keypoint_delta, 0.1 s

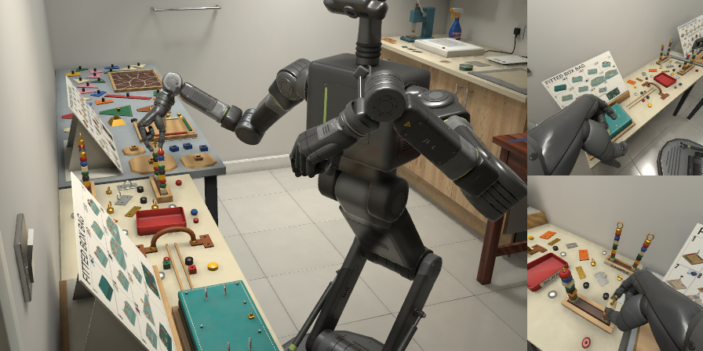R -350 688 1773, 21 92 -34, -91 5 -42, 6, tips 16 32 124, 16 60 125, 7 45 63, -10 43 56, -22 42 51. L 104 451 1041, 0 92 39, 100 -2 6, 29, tips 15 -16 124, 15 -78 125, 6 -44 74, -10 -41 66, -22 -39 59. Base. Camera 826, 0 41 91, 100 -1 0

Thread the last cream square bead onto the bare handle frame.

R500501500504500502496500498t500499500i500502500m500500500r500500500l500500500 L500500500505500500496500500t500500500i500500500m500500500r500500500l500500500 B500500500
